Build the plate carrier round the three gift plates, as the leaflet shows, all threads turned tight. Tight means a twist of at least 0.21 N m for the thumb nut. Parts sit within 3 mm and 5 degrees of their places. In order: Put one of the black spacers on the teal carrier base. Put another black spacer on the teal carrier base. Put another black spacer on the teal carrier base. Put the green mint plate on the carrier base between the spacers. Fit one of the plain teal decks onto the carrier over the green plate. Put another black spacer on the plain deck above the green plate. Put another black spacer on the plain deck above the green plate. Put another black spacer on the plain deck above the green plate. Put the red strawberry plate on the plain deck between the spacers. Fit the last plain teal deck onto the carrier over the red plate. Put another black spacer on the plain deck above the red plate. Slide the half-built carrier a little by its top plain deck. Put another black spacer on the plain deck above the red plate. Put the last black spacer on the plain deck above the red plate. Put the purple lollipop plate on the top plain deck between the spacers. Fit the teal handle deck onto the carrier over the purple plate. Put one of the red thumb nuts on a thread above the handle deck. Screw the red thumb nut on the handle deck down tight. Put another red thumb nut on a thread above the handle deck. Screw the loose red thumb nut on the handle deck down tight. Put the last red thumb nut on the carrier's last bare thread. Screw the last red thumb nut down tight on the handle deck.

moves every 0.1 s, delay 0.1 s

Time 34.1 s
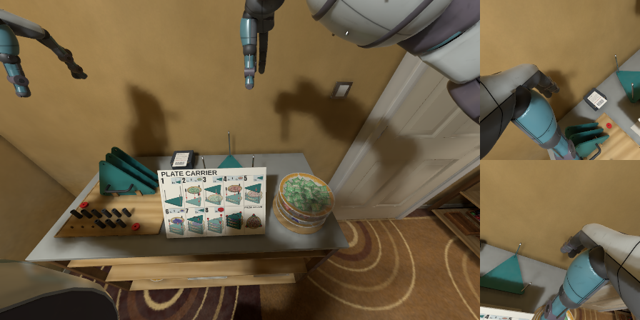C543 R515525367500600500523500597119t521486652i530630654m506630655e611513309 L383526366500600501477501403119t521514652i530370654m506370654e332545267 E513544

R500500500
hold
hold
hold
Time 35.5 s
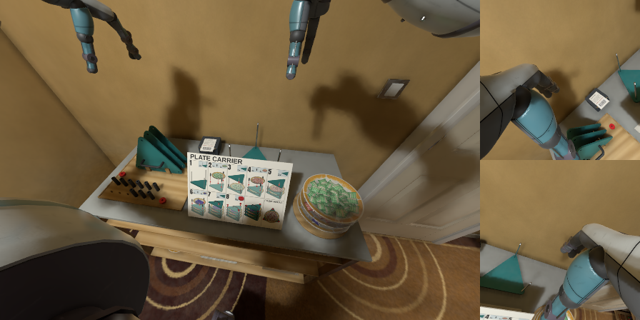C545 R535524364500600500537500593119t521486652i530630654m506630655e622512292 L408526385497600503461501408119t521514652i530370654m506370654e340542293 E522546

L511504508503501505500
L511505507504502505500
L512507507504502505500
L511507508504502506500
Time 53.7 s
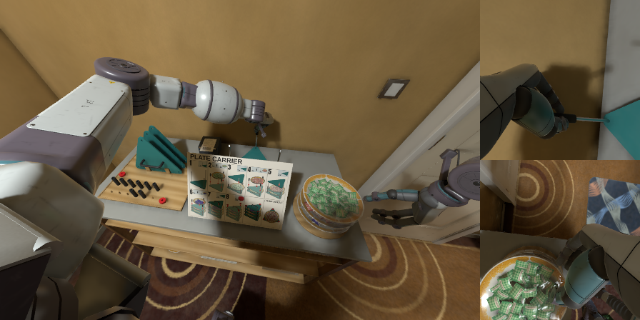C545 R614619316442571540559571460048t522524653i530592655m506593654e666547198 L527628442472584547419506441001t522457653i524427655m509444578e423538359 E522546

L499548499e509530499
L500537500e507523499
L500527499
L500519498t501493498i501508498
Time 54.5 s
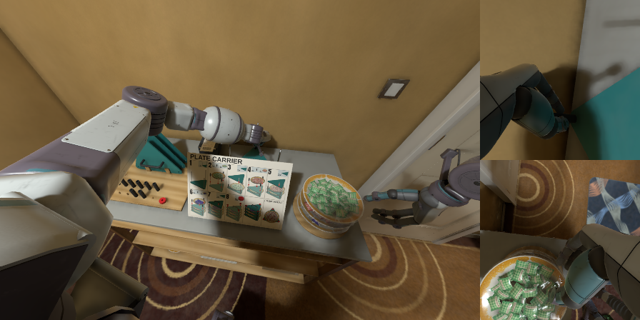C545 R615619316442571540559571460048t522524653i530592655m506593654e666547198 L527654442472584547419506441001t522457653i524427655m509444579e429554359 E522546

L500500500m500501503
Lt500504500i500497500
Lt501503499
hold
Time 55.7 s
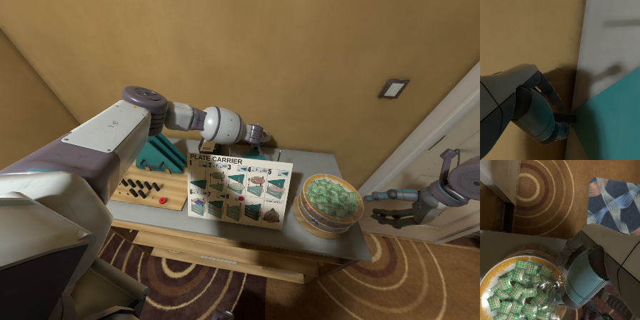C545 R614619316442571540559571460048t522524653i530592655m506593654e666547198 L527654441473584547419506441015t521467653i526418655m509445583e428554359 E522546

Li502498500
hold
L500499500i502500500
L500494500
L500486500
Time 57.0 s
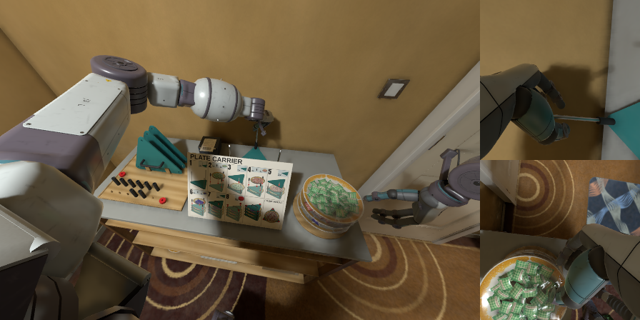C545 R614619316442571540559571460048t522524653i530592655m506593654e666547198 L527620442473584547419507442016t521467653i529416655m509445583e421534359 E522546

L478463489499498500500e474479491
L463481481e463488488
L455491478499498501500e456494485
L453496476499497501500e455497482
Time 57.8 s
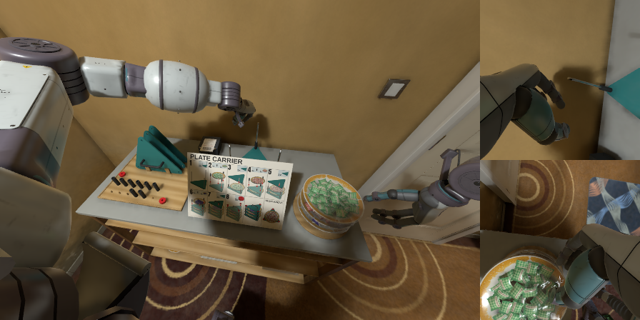C545 R614619316442571540559571460048t522524653i530592655m506593654e666547198 L497603426470584545422506438016t521467653i529416655m509445583e390525346 E522546

L453500475499497501500e458504471
L453501476499497501500e460505470
L453504475498497501500e461508468
L454503476499497501500e461509465
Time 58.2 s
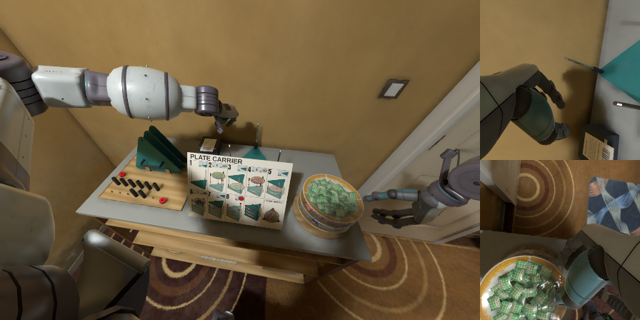C545 R615619316442571540559571460048t522524653i530592655m506593654e666547198 L477603415468584543425505435016t521467653i529416655m509445583e372527333 E522546

L454507475499497501500e463511463
L455510474e465512461
L456512475499497500500
L457515475499497500500
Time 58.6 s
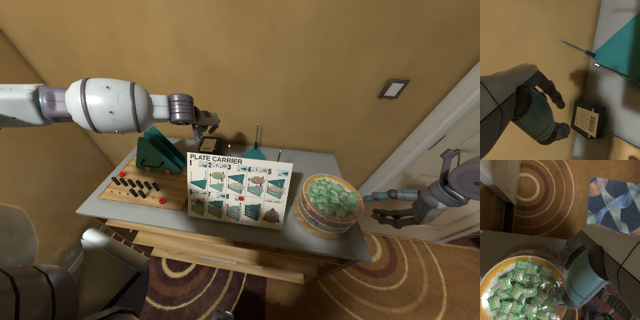C545 R615619316442571540559571460048t522524653i530592655m506593654e666547198 L457605404466584541427504432016t521467653i529416655m509445583e355531317 E522546

L458517475499497501500
L458519475
L459522475499498501500
L461524475499497500500
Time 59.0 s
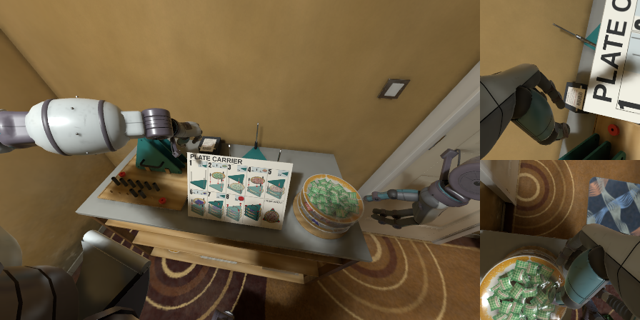C545 R614619316442571540559571460048t522524653i530592655m506593654e666547198 L438613393464585539429503429016t521467653i529416655m509445583e342538298 E522546

L462527476499497500500
L463528477499498500500
L464529477499498501500e487510461
L465531477499498501500
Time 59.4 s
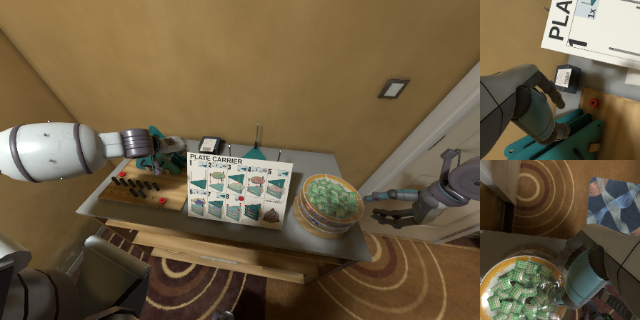C545 R614619316442571540559571460048t522524653i530592655m506593654e666547198 L421624382463585537432502427016t521467653i529416655m509445583e335542280 E522546

L466531477500498500500e492500468
L465531477500498500500e493494471
L467529478499498500500
L472526481499498500500e496494481
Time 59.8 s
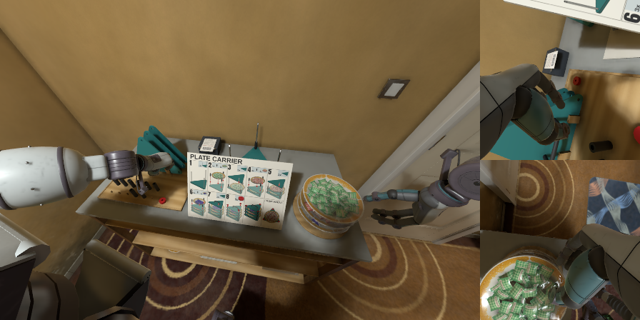C545 R614619316442571540559571460048t522524653i530592655m506593654e666547198 L406638372461585535434501425016t521467653i529416655m509445583e331543265 E522546

L480519486e499495490
L488511492e500498494
L494505497500499500500e499499496
hold
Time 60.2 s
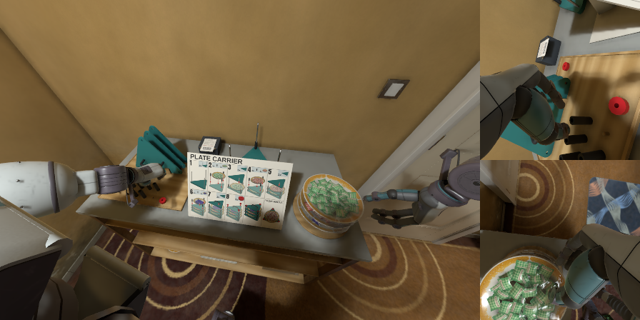C545 R615619316442571540559571460048t522524653i530592655m506593654e666547198 L397646366460585534436501424016t521467653i529417655m509445583e330541259 E522546

hold
L500500500
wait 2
L500505500t501499500i493499500m500500510
L500511500t501496499i494502499m500500509e502496512
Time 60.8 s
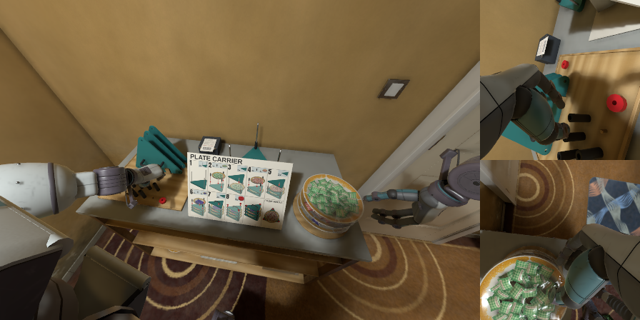C545 R615619316442571540559571460048t522524653i530592655m506593654e666547198 L396647366460585534436501423016t521467653i529417655m509445583e330541259 E522546

L499517501t501499500i495500500m500500508e503496517
L500521501t500499500i499501500m500500502e504498520
L500519500t500496499i500504499m500500499e504499518
L500514499t500501500i500501500m499500500e503498514
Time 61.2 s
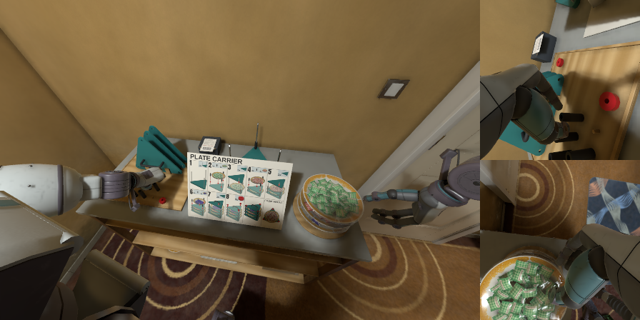C545 R615619316442571540559571460048t522524653i530592655m506593654e666547198 L396653366460585534436501423014t521466653i523416655m509446593e331540265 E522546

L500507499
L500502499m500500501
hold
hold
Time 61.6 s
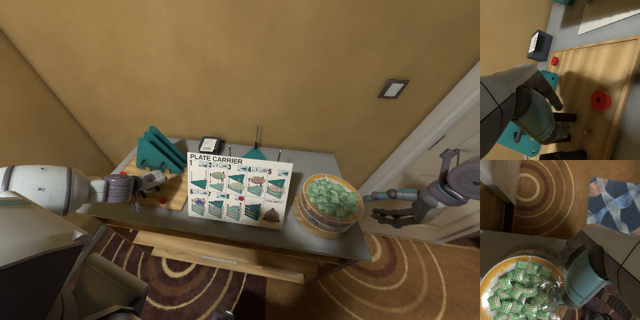C545 R615619316442571540559571460048t522524653i530592655m506593654e666547198 L396658366460585534436501423014t521466653i523418655m508446593e332540269 E522546

Lt500499500i500502500
Lt500495500i500505500
hold
Lt500496500i501505500
Lt500497500i501505500
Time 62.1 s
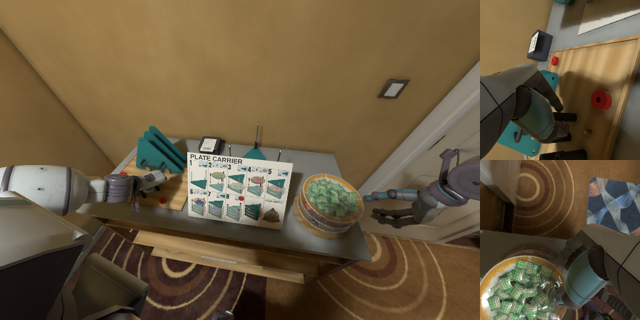C545 R615619316442571540559571460048t522524653i530592655m506593654e666547198 L396657366460585534436501423009t521463653i523421655m509446593e331539269 E522546

Lt500497500i501505500
Lt500497500i500505500
Lt500499500i500502500
Lt500496499i500505498m500500498
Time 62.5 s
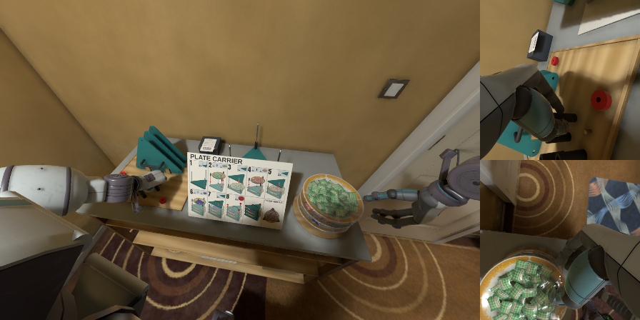C545 R615619316442571540559571460048t522524653i530592655m506593654e666547198 L396657366460585534436501423004t521460653i524426655m509446593e331539269 E522546

Lt501492498i501508497m500501496
L500499500t501491497i501508497
L500494500t501490497i501509497m500500496
L501486501m500500496
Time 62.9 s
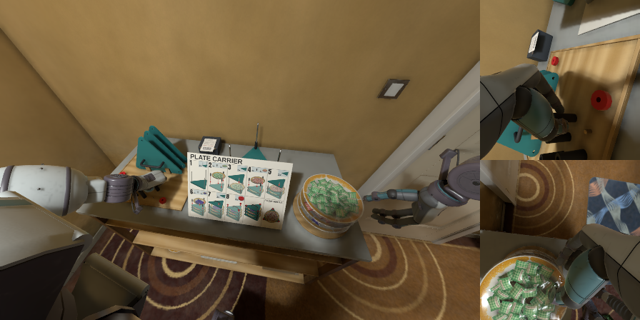C545 R615619316442571540559571460048t522524653i530592655m506593654e666547198 L396657366460585534436501423002t521460653i524427655m509447589e331539268 E522546

L504474502500499500500t501491498m500500496
L508464503499497500500m500500496
L518460507499493500500
L528460512500489501500m500500496e503503518
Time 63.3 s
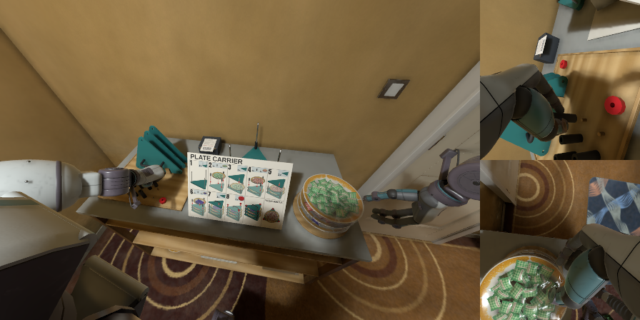C545 R615619316442571540559571460048t522524653i530592655m506593654e666547198 L398647366460585533438500422002t521459653i524427655m509446585e331537264 E522546

L533461515500487501500e506507529
L534462516500487501500
L535462515500487501500m500499498
L535461514500487501500
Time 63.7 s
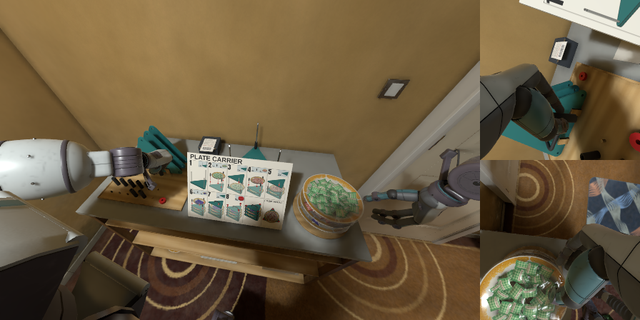C545 R614619316442571540559571460048t522524653i530592655m506593654e666547198 L410629371455586525452500412002t521459653i524427655m509446581e333539275 E522546

L535462514500486501500
L537463515500486501500m500499499
L539466516500486501500
L541468517500486501500
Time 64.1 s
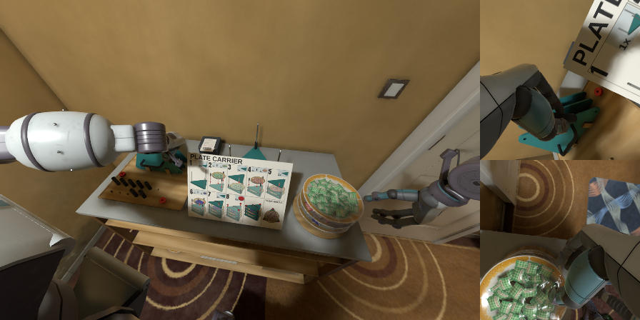C545 R615619316442571540559570460048t522524653i530592655m506593654e666547198 L425613377451586515470500404003t521459653i524427655m509445579e341539296 E522546

L544473517500486501500e544489563
L546477517500487501500
L548481517500487501500
L550488517500488501500
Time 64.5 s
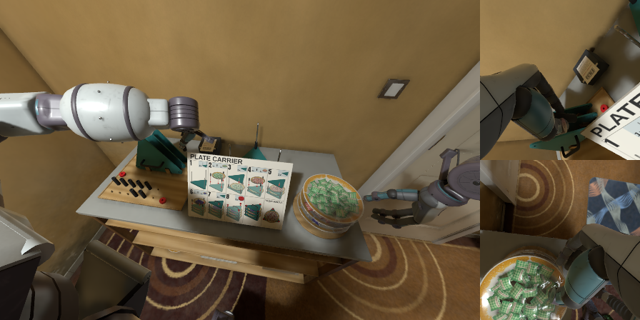C545 R615619316442571540559570460048t522524653i530592655m506593654e666547198 L443601383449586505490500401003t521459653i524427655m509444579e359535321 E522546

L551493517500489501500e559494549
L551498516500489501500e560496544
L551503515501490501500e560498538
L550507515501491501500e560489532
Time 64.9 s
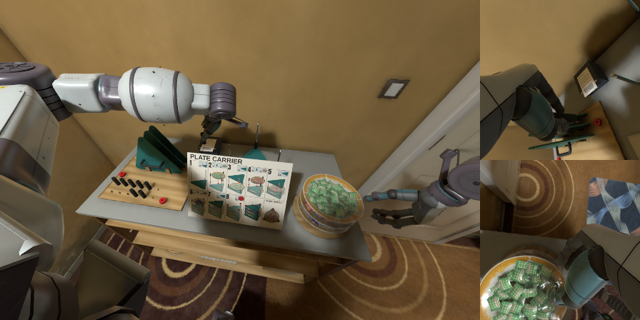C545 R614619316442571540559570460048t522524653i530592655m506593654e666547198 L464598389448585495508499400003t521459653i524427655m509444579e383533342 E522546

L546509513500493500500e558476526
L540510511500494500500e553472520
L528509507500496500500e538480512
L516503505501498499500e522487506
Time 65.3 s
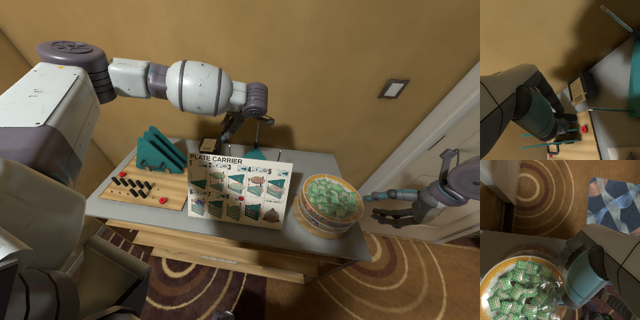C545 R614619316442571540559570460048t522524653i530592655m506593654e666547198 L484602395448585489520499402003t521459653i524427655m509444579e408525354 E522546

L506501502501499499500e511490502
L501502500e505493501
Le502494499
hold
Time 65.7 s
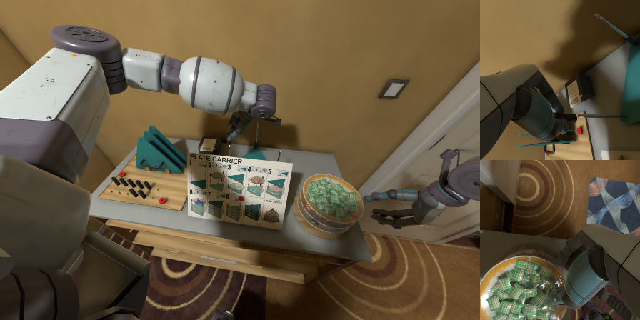C545 R614619316442571540559571460048t522524653i530592655m506593654e666547198 L489603396449585488522500402003t521459653i524427655m509444579e415520356 E522546

hold
L500501500
L500501501
L500504502502500499500
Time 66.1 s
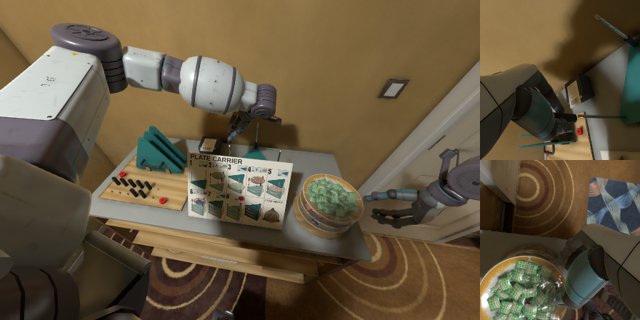C545 R615619316442571540559571460048t522524653i530592655m506593654e666547198 L489603396449585488522500402003t521459653i524427655m509444579e415520356 E522546

L500507502503500499500
L500509501
L500508501501500500500
R500500500 L500509500
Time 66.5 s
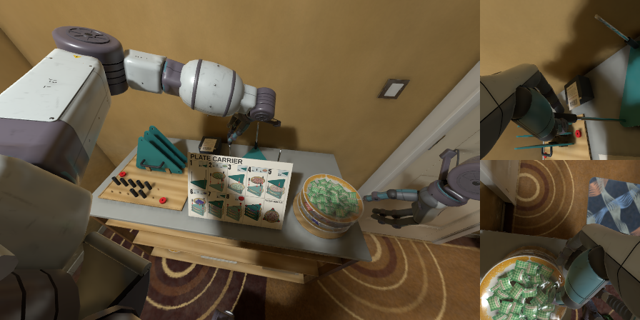C545 R615619316442571540559571460048t522524653i530592655m506593654e666547198 L489606397450586490522502402003t521459653i524427655m509444579e415522356 E522546

L500512499t502491498i501508498
L500521499
L500529500500499500500e507512503
L500533501500495500500e511515505
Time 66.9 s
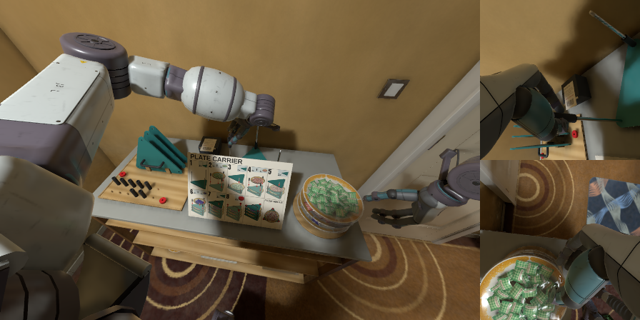C545 R615619316442571540559571460048t522524653i530592655m506593654e666547198 L489612397450586491522502402003t521459653i524427655m509444579e416525357 E522546

L500532502501489500500e514519505
L500531502501485500500e516522505
L500527502500483500500e517520504
L499529501500483500500e516522503
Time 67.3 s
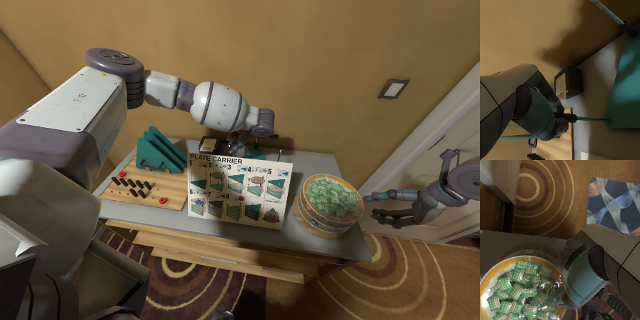C545 R614619316442571540559571460048t522524653i530592655m506593654e666547198 L489625397451586484536503407003t521459653i524427655m509444579e422533359 E522546

L499529501500483500500e516521503
L499529501500482500500e520512503
L499529501500482500500e521510503
L499527501501483500500e517515501
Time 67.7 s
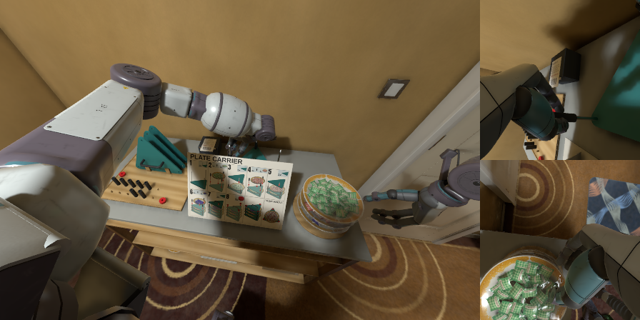C545 R614619316442571540559570460048t522524653i530592655m506593654e666547198 L489638397458586471560502420003t521459653i524426655m509444579e430541360 E522546

L498528501500484500500
L499523501500487500500
L499519500500491500500
L500514500
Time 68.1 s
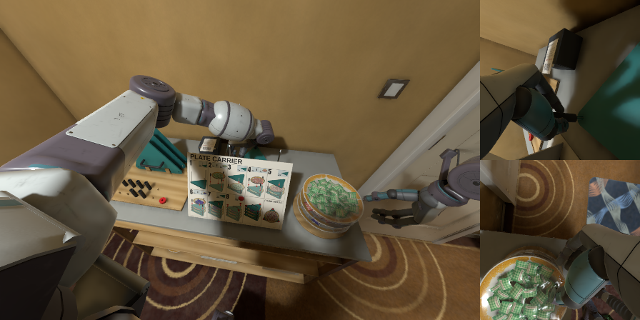C545 R615619316442571540559570460048t522524653i530592655m506593654e666547198 L489650398466586462577502436003t522458653i524426655m509444579e436549360 E522546

L500511499501499500500
L500506499
hold
hold
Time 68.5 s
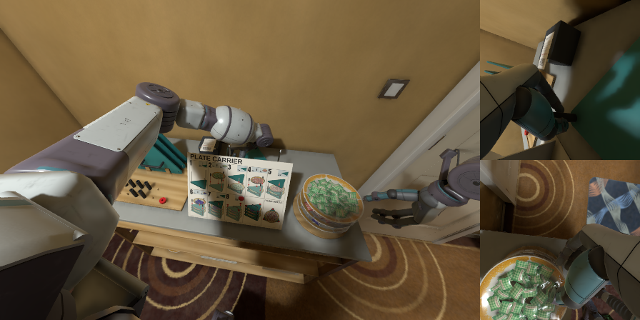C545 R614619316442571540559571460048t522524653i530592655m506593654e666547198 L489655398467586461580503440003t521458653i524426655m509444579e438553360 E522546

Lt500504500i500497500
hold
Lt501503499
Lt500504500i499497500
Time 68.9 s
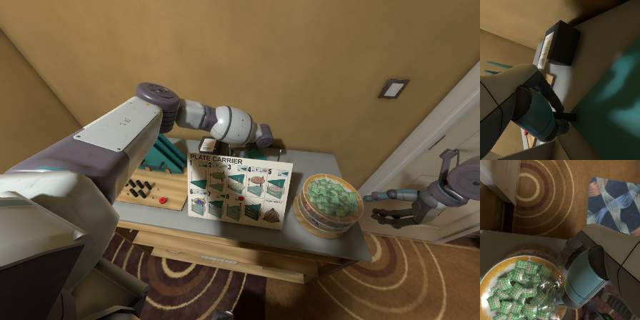C545 R614619316442571540559571460048t522524653i530592655m506593654e666547198 L489655398467586461580503440007t521461653i524424655m509444579e438553360 E522546

Lt499506500i499497500
Li501497500
Li501497500
Li501497500
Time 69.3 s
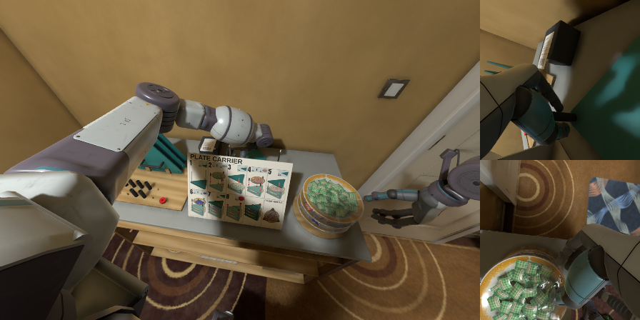C545 R615619316442571540559571460048t522524653i530592655m506593654e666547198 L489655398467586461580503439014t521467653i524420655m509444579e438553360 E522546

Li502497500
Li502497500
hold
Li502499500
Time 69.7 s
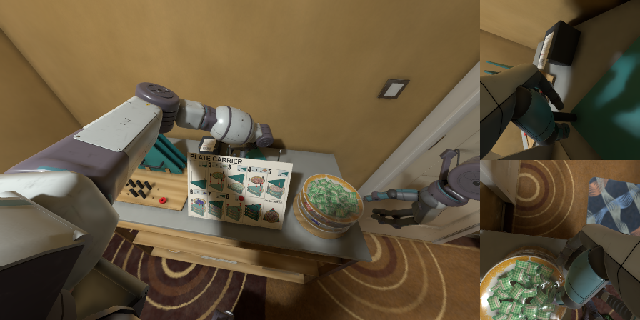C545 R615619316442571540559571460048t522524653i530592655m506593654e666547198 L489655398467586461580503439017t521468653i526416655m509444579e438553360 E522546

L501499500
L501494500500503500500
L501486500500506500500i502500500
L500474499500510500500e492478502
L500465498499514500500e488471501
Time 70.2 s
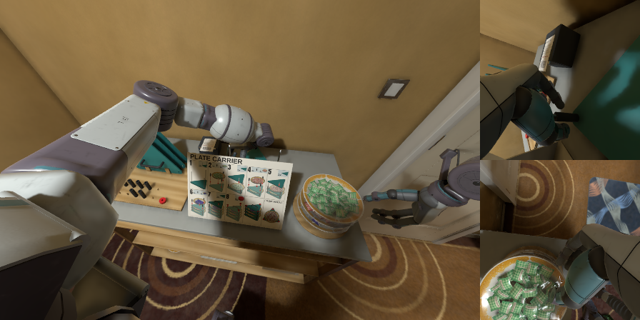C546 R614619316442571540559571460048t522524653i530592655m506593654e666547198 L489652398466586462577503436017t521468653i528416655m509444579e436550360 E522546

L501458499500516500500e485468500
L502456499500517500500e483468499
L501456498499518500500e482469498
L501456499499518500500e481469496
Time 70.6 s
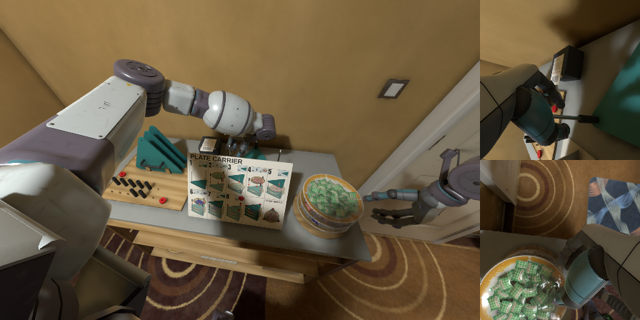C545 R614619316442571540559571460048t522524653i530592655m506593654e666547198 L489635398458586472560503420017t521468653i529416655m509444579e430537360 E522546

L501455499500518500500e481469494
L499456498500517500500e479470493
L491460496500517500500e472473490
L481466494499517501500e463477487
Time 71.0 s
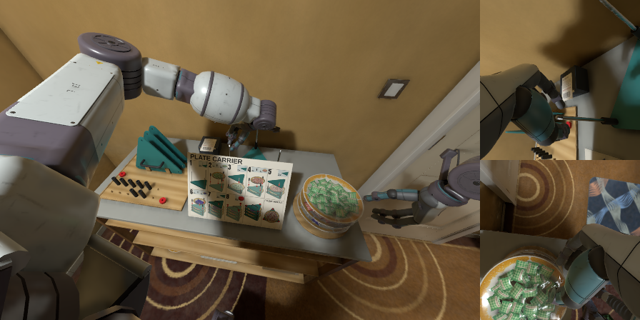C545 R615619316442571540559571460048t522524653i530592655m506593654e666547198 L489615397452586485535503406017t521468653i529416655m509444579e421523358 E522546

L466477492499514500500e452484482
L454490490499511500500e444494478
L448496490500509500500e441499474
L448498489499508500500e442502470
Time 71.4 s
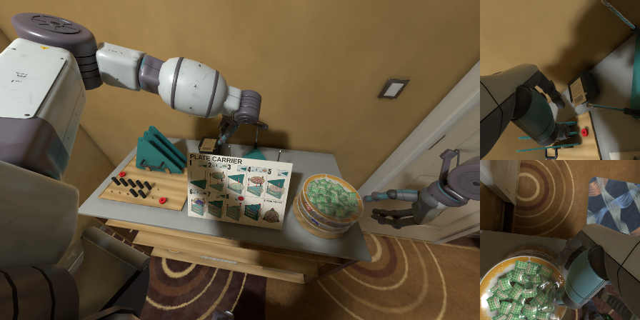C545 R614619316442571540558571460048t522524653i530592655m506593654e666547198 L476605394449586495514503401017t521468653i529416655m509444579e401516350 E522546

L449498489499508500500e442505466
L449497489500508500500e442508461
L449500488500508501500
L449500488500509501500
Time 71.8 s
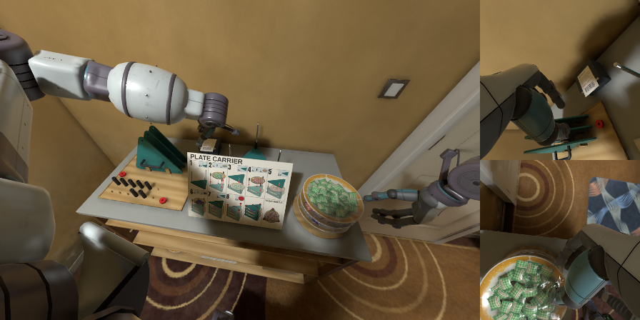C545 R615619316442571540559571460048t522524653i530592655m506593654e666547198 L453604390448586502501502400017t521468653i529416655m509444579e375518335 E522546

L449505486499510500500
L450508485499510500500
L452511483500510500500
L455514483500510500500
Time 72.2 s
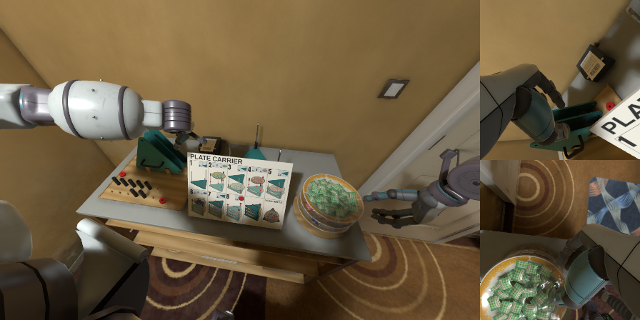C545 R615619316442571540559571460048t522524653i530592655m506593654e666547198 L431605384449585509486502401017t521468653i529416655m509444579e351529312 E522546

L456518481500511500500
Re500500501 L457522480500511500500e470528427
L459526478500511500500e477522428
L461529477500512500500
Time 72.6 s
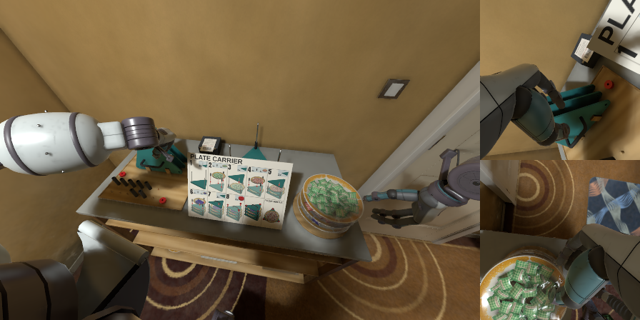C545 R615619316442571540559571460048t522524653i530592655m506593654e666547198 L412613377450585517470501405017t521468653i529416655m509444579e335544281 E522546

L465532477500512500500
L467535476499512500500
L470538476499512500500e495504446
L472539476500512499500e499503453
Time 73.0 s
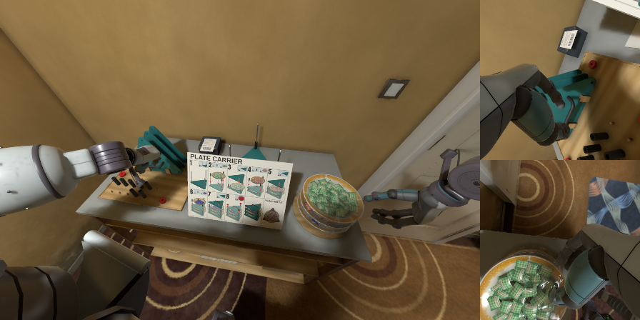C545 R615619316442571540559571460048t522524653i530592655m506593654e666547198 L396627367453585525453500411017t521468653i529416655m509444579e330548253 E522546

L475537477500511499500e500500461
L478533479500510499500
L485525485499507499500
L491515492500504499500
